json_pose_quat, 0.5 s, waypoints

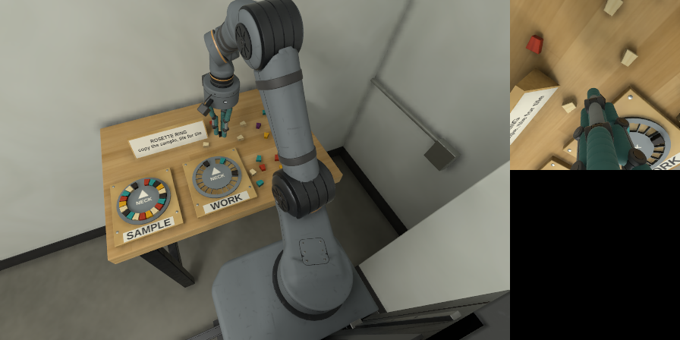R 584 37 67, 4 11 -99, -12 -99 -12, 17. Base. Head -22 56. Camera 6 142 681, 52 -21 -83, -37 -93 0
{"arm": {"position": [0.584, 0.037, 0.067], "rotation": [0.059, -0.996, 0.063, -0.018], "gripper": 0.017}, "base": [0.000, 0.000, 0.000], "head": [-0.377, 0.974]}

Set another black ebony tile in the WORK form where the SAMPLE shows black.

{"arm": {"position": [0.469, 0.116, 0.064], "rotation": [0.098, -0.987, -0.127, 0.002], "gripper": 0.011}, "head": [-0.375, 0.971]}
